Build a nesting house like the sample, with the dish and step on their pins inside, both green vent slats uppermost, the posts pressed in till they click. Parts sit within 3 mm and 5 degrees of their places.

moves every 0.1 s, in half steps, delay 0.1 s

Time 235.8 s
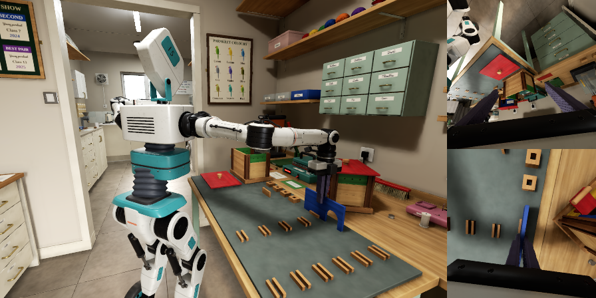C511 R599594441500600500594500533008e529521414 L443537607571568482525500597128e328493587

R500452500
R499418503500502500500
R495396512500508500500e509490507
R486416543498528501500e515496514
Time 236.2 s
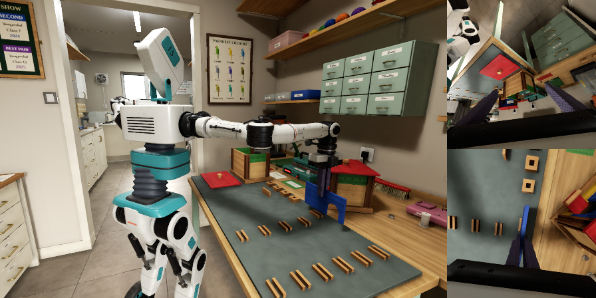C511 R599583441500600500595499532008e529520413 L443537607571568482525500597128e328493587

R479450575498550501500e517496518
R472480602501566502500e523496523
R467494617501576502500e527498530
R464500621500582500500e530498536
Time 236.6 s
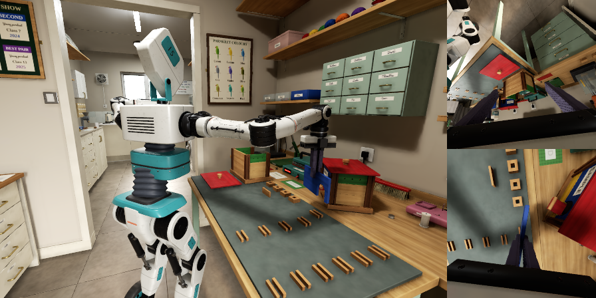C511 R595571456500600500600500499008e533519417 L443537607571568482525500597128e328493587

R464498624502584499500
R463494622503582501500
R465482618501580502500
R470452611501574502500
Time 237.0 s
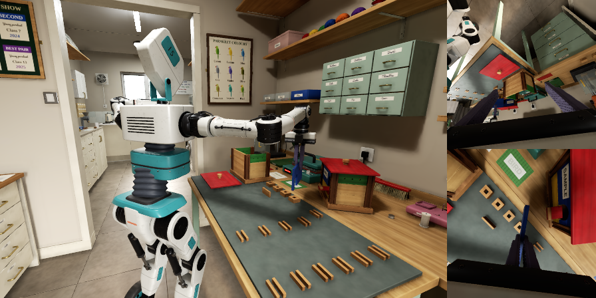C511 R587570482500600499581499442008e540518426 L443537607571568482525500597128e328493587

R473424600502568499500
R474406590502562499500
R475402584500558500500
R476412581500556500500e522458585
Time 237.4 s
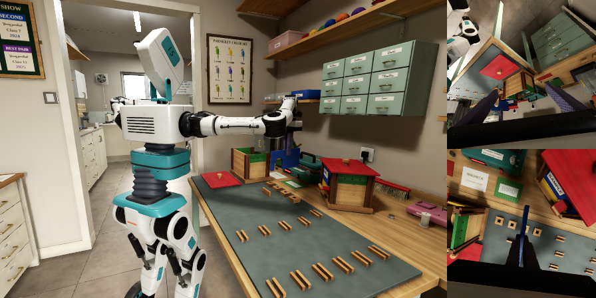C511 R581556504500600500542500409008e548514442 L443537607571568482525500597128e328493587

R477422579500554500500e511442570
R473436588500560500500e504436574
R468460607500574500500e501446588
R464480621500582500500e496458600
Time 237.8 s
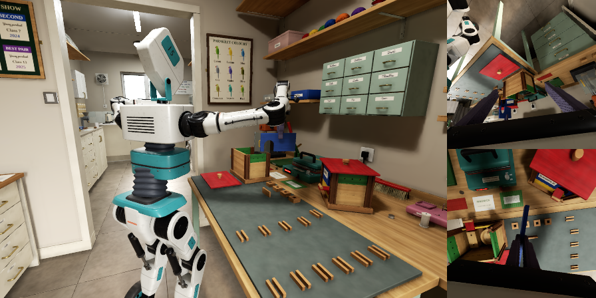C511 R575538523500600500500500400008e551503459 L443537607571568482525500597128e328493587

R463494626502584499500
R465498625502584499500
R465500625502584499500
R464514621502582499500
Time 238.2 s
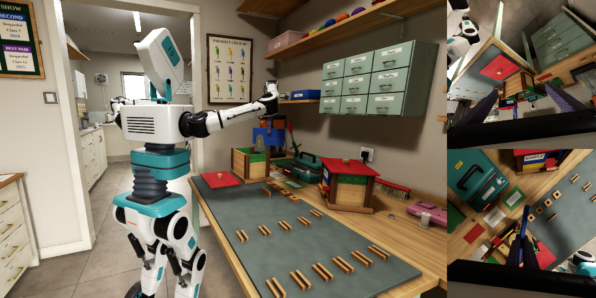C511 R567536549500600499441499419008e549495482 L443537607571568482525500597128e328493587

R467534613502576499500
R477546583502558499500
R488552547502532499500
R497540518502514499500
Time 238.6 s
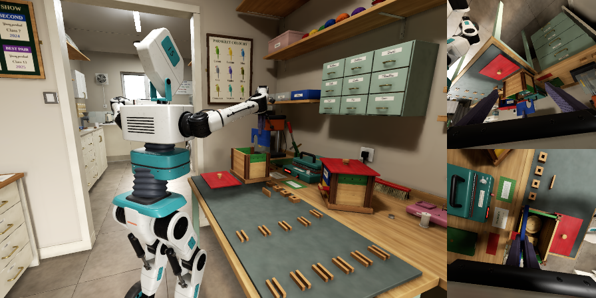C511 R560542573500600499408500461008e541494503 L443537607571568482525500597128e328493587

hold
hold
hold
R500500500
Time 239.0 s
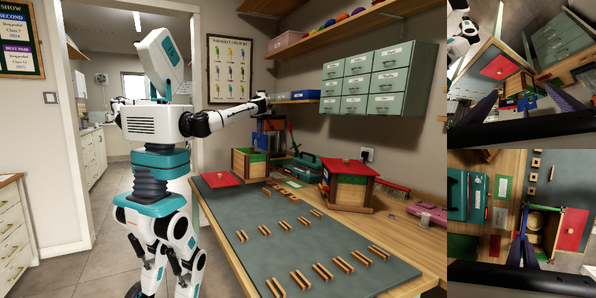C511 R560547575500600500406500467008e542497504 L443537607571568482525500597128e328493587

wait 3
R502502499
R502504496
R501508497
R500510500
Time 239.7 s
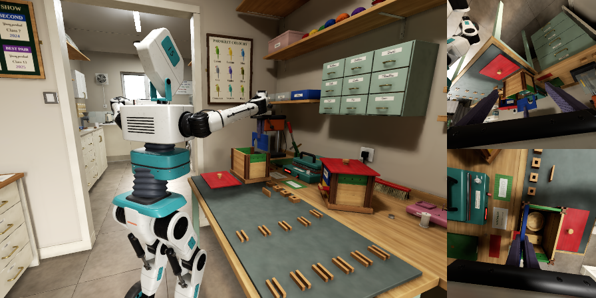C511 R560547575500600500406500467008e542497504 L443537607571568482525500597128e328493587

R500510500
R500510500
R500512500
R500512500
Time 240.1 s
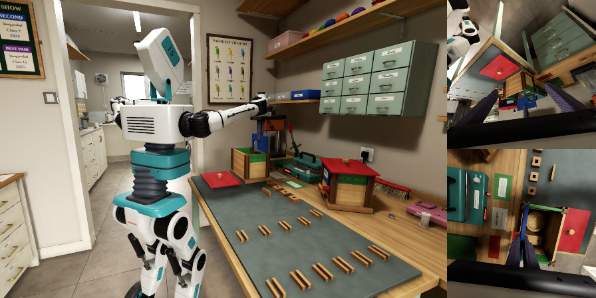C511 R560550575500600500406500467008e542498503 L443537607571568482525500597128e328493587

R500510500
R500508500
hold
hold
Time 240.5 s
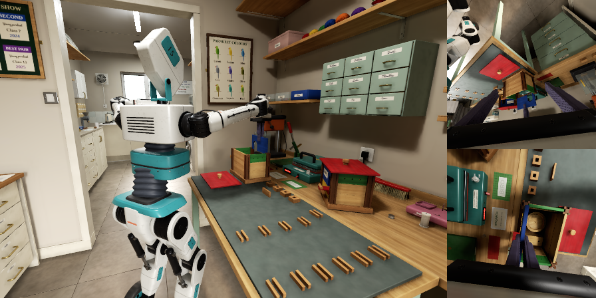C511 R560552575500600500406500467008e543499503 L443537607571568482525500597128e328493587

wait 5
R500540500
R500580500
R502598499
R500590500
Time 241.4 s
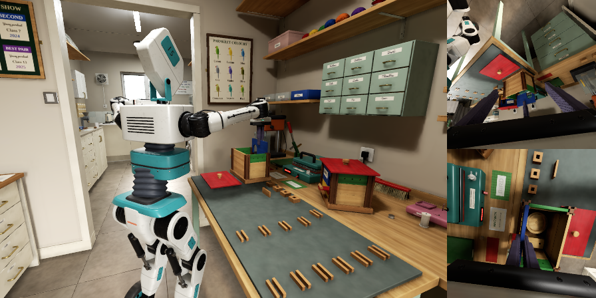C511 R560561574500600500406500467008e544503502 L443537607571568482525500597128e328493587

R500562500
R500532500
R500512500
hold
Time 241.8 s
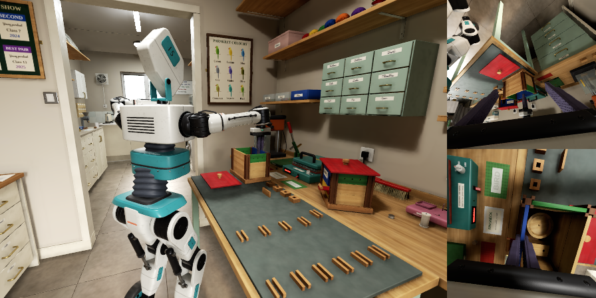C511 R560575574500600500406500467008e546509501 L443537607571568482525500597128e328493587

hold
hold
R500500500
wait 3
R500500500500500500540
R500500500500500500540
R500500500500500500540
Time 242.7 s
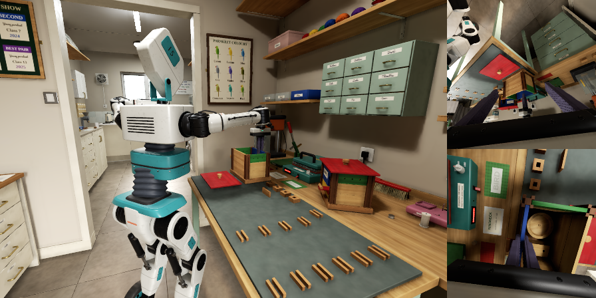C511 R560575574500600500406500467008e546509501 L443537607571568482525500597128e328493587

R500500500500500500540
R500500500500500500540
hold
hold
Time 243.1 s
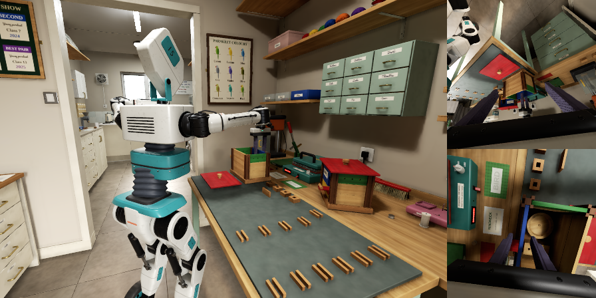C511 R560575574500600500406500467048e546509501 L443537607571568482525500597128e328493587

hold
R500492500
R500472500
R489448497500492500500
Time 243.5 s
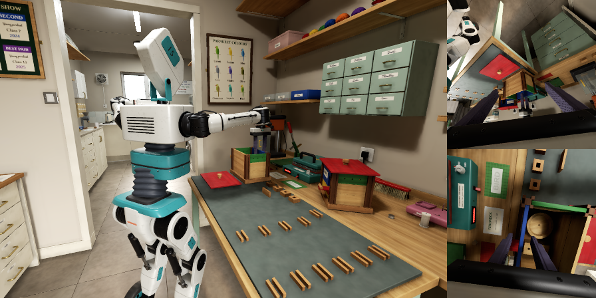C511 R560574574500600500406500467050e546509501 L443537607571568482525500597128e328493587

R463424489500474500500
R433422477500454500500
R401450466500434500500
R381482459498420501500
